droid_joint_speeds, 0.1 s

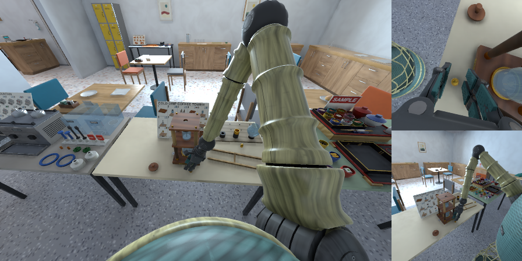R joints 131 23 2 131 -49 12 -28, 566 -215 76, 22 37 -90, 86 -51 0, 36. Torso joints 634. Base. Head -27 41. Camera 126 -39 770, 67 -34 -66, -45 -89 0

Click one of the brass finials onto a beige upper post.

[-0.10, -0.06, -0.03, -0.07, -0.18, 0.08, 0.18, 0.68, -0.003, 0.000, 0.000, 0.00, 0.00, 0.00]
